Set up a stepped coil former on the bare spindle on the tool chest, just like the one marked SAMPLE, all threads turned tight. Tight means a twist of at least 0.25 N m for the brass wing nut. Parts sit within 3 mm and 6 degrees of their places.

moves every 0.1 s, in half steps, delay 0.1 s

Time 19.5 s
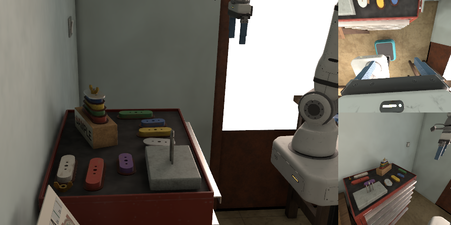C520 R562571639501600499483501598110e638514585

hold
B504500500
B512500501
B524500502
B534500503
B541500505
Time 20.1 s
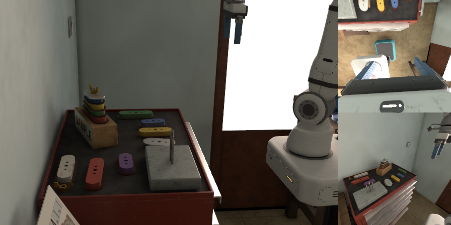C520 R553571637500600499483501598110e629514583

B545500506
B545501508
B541501508
B533501506
B522501504
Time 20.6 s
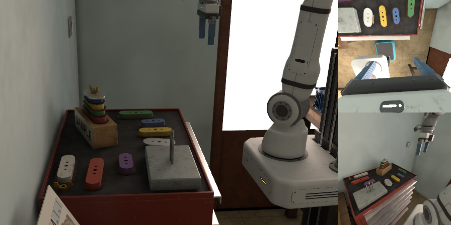C520 R530571632501600499481501598110e608514579

hold
hold
hold
hold
hold
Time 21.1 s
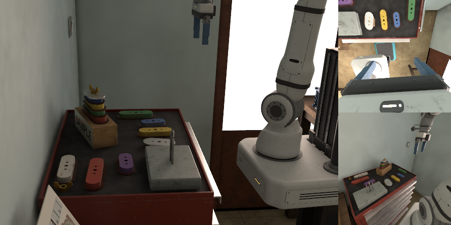C520 R529571632501600499481501598110e606514579

hold
hold
hold
R496506480500492500475 B500500500
R493514459500482502500
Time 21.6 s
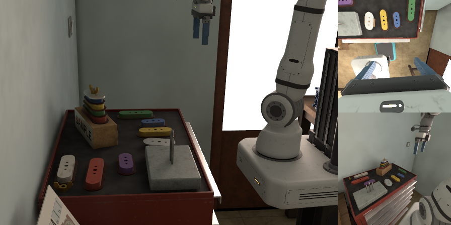C520 R529571631501600499479501598110e606514579

R485524429502470502500
R483530409500462500500
R480534398500456500500
R479536396498456500500
R479536394498454500500
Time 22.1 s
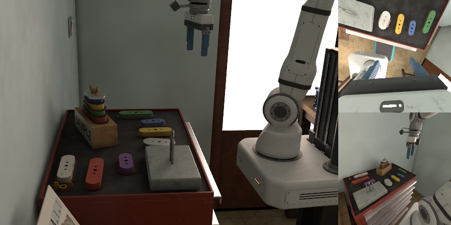C520 R524579608500600501448500585085e613515581

R477536394498454500500
R477536392498454500500
R479538392498454500500
R479538392498454500500
R477538394498456500500
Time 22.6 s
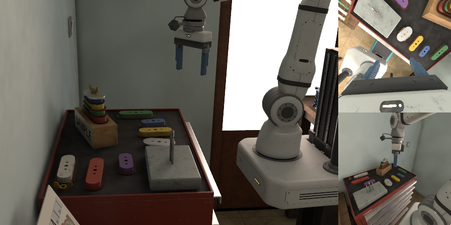C520 R518590577500600501416500554085e610514587

R477538394498456500500
R479538392498454500500
R479540394498454500500
R477542394498456500500
R477546396498456500500
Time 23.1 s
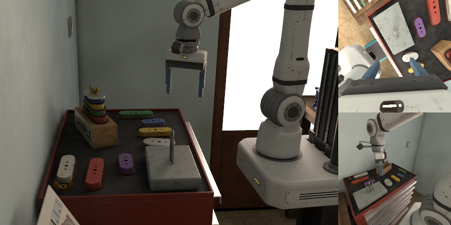C520 R512600550500600501401500516085e595513586

R480548398498458500500
R483548411498462500500
R485546427498468500500
R488540453498480500500
R493530475498490500500
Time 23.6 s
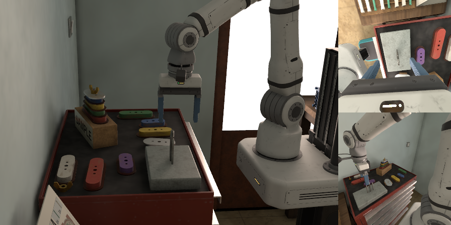C520 R508611532500600500401500489085e581514577

R497516490
hold
R500500500500500500500
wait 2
R494486501500500500473
R482476500
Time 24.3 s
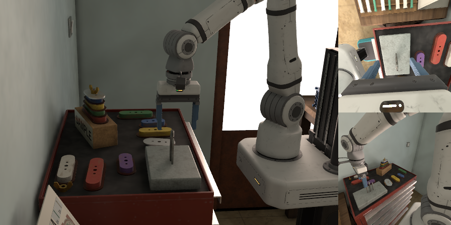C520 R508612531500600500401500488085e579515576

R456484499500502500500
R429502498
R411522499500504500500
R405536497
R407544497500504502500
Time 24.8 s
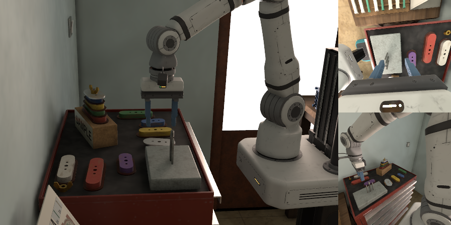C520 R492613531501600500401501490058e565519570

R407548497500504502500
R407550499500504502500
R409552499500504500500
R411554499500504500500
R413554498500504502500
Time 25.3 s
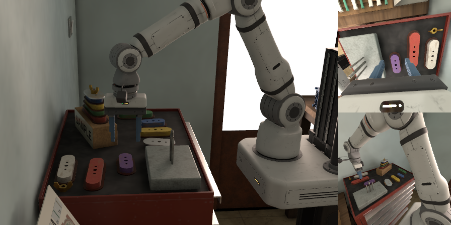C520 R466627530501600500400501494058e544530563

R425550499
R441544497500502502500
R462536499
R478526501
R490512501
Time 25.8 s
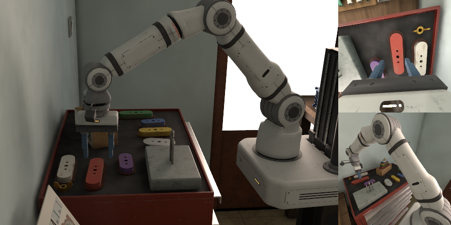C520 R452638530501600500400501495058e531541560

R498502498
hold
hold
hold
R498514502500498500500
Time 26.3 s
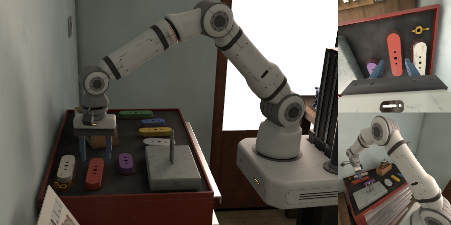C520 R452639530500600500400500495058e531541560

R496528502500496500500
R496536502500496500500
R498534500
R500526500
R500520500
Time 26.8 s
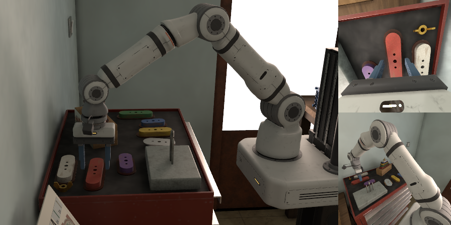C520 R451647531500600500400500493058e528544559

hold
R502504502
hold
hold
R500498500500500500471
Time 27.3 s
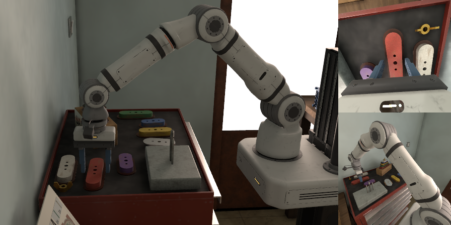C520 R451648531500600500400500493058e528544559

hold
hold
R500500500
hold
hold
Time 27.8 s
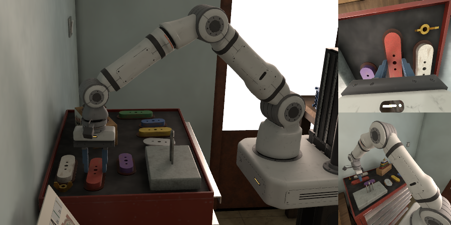C520 R451648531500600500400500493040e528544559

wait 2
R500480500
R506456501
R525428505
R549414508500498500500
R570412512
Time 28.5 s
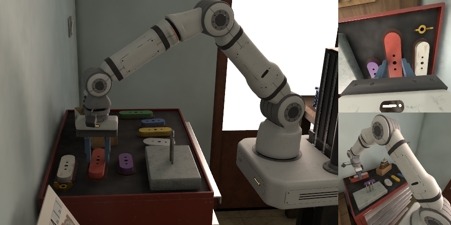C520 R456635531500600500400500492040e535537562

R583422516500498498500
R591432519500498498500
R595436519
R599440518500498500500
R601444518500496500500
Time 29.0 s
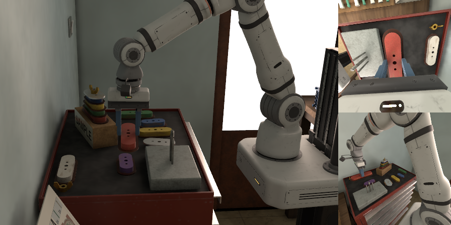C520 R479617536499600500400499491040e558521570

R603452520
R601458520500498498500
R589474518500498498500
R570492514
R541514507502498498500
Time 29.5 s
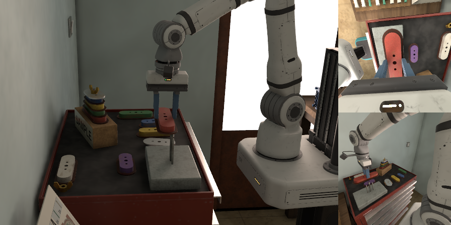C520 R503609540499600499401499489040e581514578

R516524502
R502518500
hold
hold
hold
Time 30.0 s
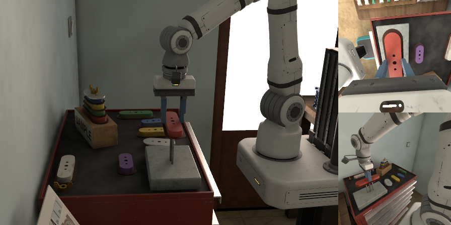C520 R506612540500600500401500488040e581514578

hold
R500504498
R500510498
R500512498
R500510500
R502508500
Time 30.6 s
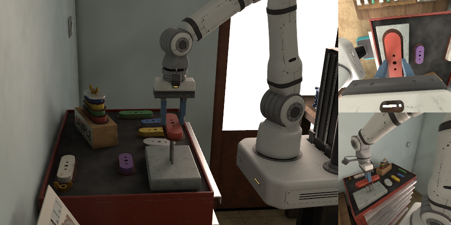C520 R505614540500600500401500488040e580514578

R500506500
R500504500
hold
hold
hold
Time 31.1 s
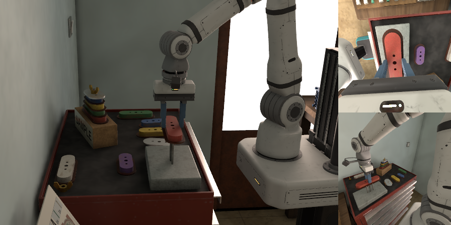C520 R505615540500600500401500488040e579515578

R500516500
R500536500
R500548500
R500552500
R500554500
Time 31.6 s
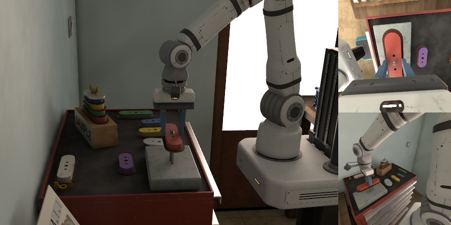C520 R505625540500600500401500488040e575515575

R500554500
R500552500
R500548500
R500536500
R500524500
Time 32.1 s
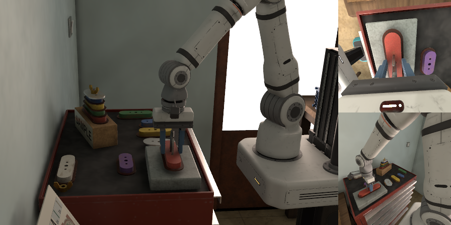C520 R505638540500600500401500488040e568518572

hold
R500502500
hold
hold
R500502500500500500511
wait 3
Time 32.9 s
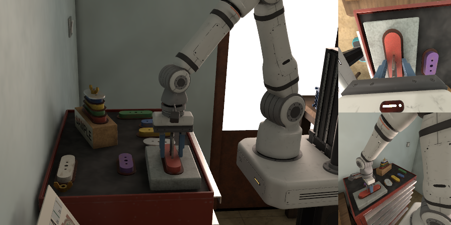C520 R505639540500600500401500488050e567518571

hold
hold
R500484502500500500507
R499468508500504500500
R492464533498514500500
R481472563498526500500
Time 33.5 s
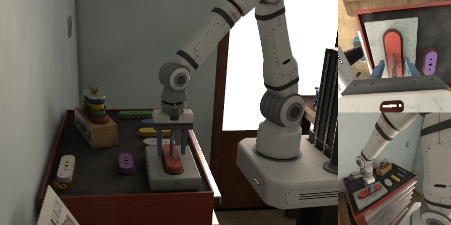C520 R505635541500600500400500490058e570517574

R473482590500534500500
R468490605502540500500
R469496610502544500500
R467500613500544500500
R467502613500544500500
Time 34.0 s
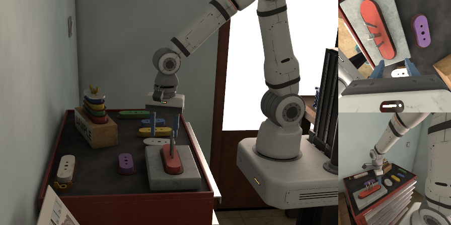C520 R497632569500600499404500528058e570516582

R467504611502544500500
R467506611502546500500
R467508611502546500500
R467508613502544500500
R469508612502544500500
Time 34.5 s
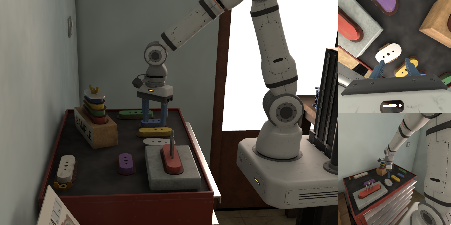C520 R489633598500600499423501564058e563518589

R467510611502544502500
R467510611502544502500
R467510611502544500500
R467512611502544500500
R467514611502544500500
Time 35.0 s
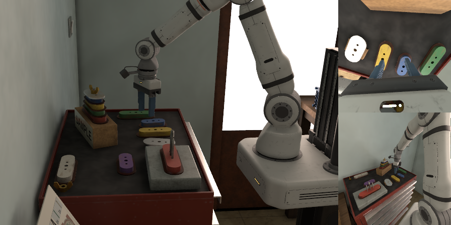C520 R482635624500600499451501587058e553523601

R469514609502544500500
R471514598500540500500
R476516583500532500500
R483516558502522502500
R490516535502514502500
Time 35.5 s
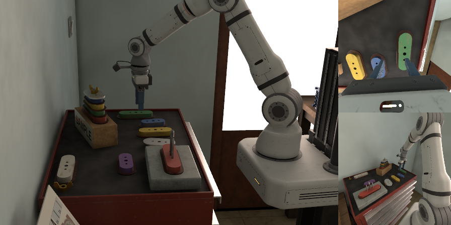C520 R475639649501600499483501599058e544531613

R496508515
R498504504500502500500
hold
hold
hold
R492510503
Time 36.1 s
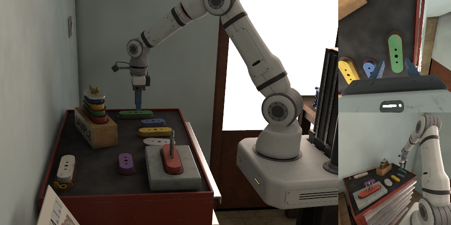C520 R474641652500600500487500599058e543532614

R487522508500498500500
R489534507
R494534503500498500500
R500528500
R500520500
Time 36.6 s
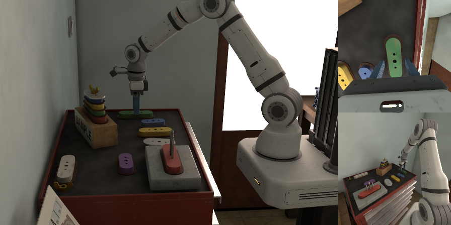C520 R472648653500600500486500599058e539536616

R500512500
R500504500
hold
hold
R500498500500500500471
